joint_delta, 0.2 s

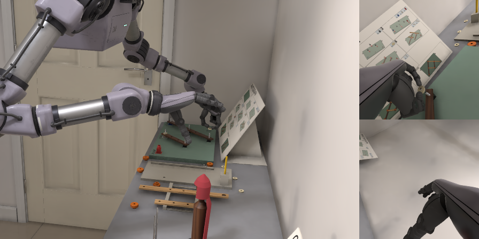R joints -35 30 140 -161 20 168, 351 -149 346, 70 8 -71, 60 48 64, 96, tips 15 -12 123, 26 105 124, 5 106 125, -16 106 122, -40 102 103. L joints -10 49 71 83 -39 -49, 367 585 79, 1 -1 -100, -96 26 -1, 5, tips 14 -31 108, 22 -58 110, 5 -44 65, -12 -42 57, -28 -39 52. Torso joints 579. Base. Camera 382 -1170 690, -9 95 -31, 99 11 6

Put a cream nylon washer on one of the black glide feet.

R500500500500500501500i500500500m500500500r500500500 L516485451568513408495t501495498i500505498m500500500r500501501l500500500 B500500500
